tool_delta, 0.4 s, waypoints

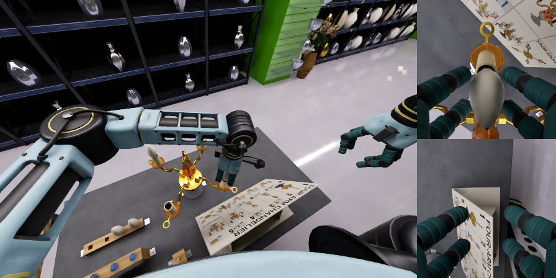R 421 336 223, 0 100 0, 44 0 -90, 33, tips 18 -25 131, 19 24 131, -19 24 131, -19 -24 131. L 63 452 222, -3 100 2, -33 1 -94, 28, tips 19 22 131, 19 -22 131, -19 -22 131, -19 22 131. Base. Head -10 50. Camera 736, 0 77 64, 100 0 0

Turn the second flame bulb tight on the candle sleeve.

R500500500500500500501t500500500i500501500m500500500r500500500 L500500500499498389500t500500500i500500500m500500500r500500500 B500500500
